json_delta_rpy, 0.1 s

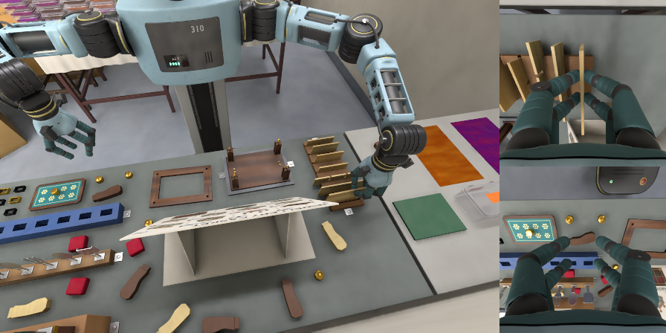R 314 -339 181, 0 0 -100, 0 100 0, 33, tips 19 -25 131, 19 25 131, -19 25 131, -19 -25 131. L 537 437 83, 0 0 -100, 100 0 0, 0, tips 19 6 130, 19 -8 131, -19 -7 130, -19 7 130. Base. Camera 809 54 691, -56 10 -82, 18 98 -1

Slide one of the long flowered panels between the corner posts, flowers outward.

{"left": {"position": {"x": -1.3, "y": -2.6, "z": 5.4}}}
